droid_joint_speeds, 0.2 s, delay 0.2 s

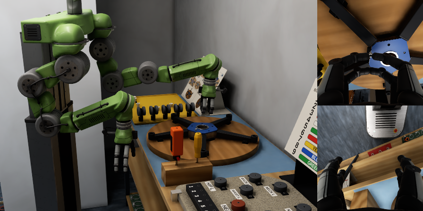R joints -5 -67 71 110 118 150 34, 267 -181 58, 0 0 -100, 0 100 0, 126, tips 18 -74 147, 18 74 147, -18 74 147, -18 -74 147. L joints 8 16 76 13 55 -141 147, 573 267 122, -9 -1 -100, 18 -98 0, 4, tips 19 11 131, 18 -10 131, -18 -7 129, -18 5 129. Torso joints 667. Base. Camera 629 -1594 782, -15 94 -32, 99 15 -1

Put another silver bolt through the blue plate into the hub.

[0.00, -0.02, 0.03, 0.00, -0.02, 0.02, -0.01, 0.00, 0.000, 0.000, 0.000, 0.000, 0.000, 0.000, 0.000, 0.000, 0.000, 0.000, 0.000, 0.000, -0.35, -0.05, -0.02, 0.01, -0.08, 0.13, 0.08, 1.00, 0.000, 0.000, 0.000, 0.000, 0.000, 0.000, 0.000, 0.000, 0.000, 0.000, 0.000, 0.000, -0.006, 0.000, 0.000, 0.00]
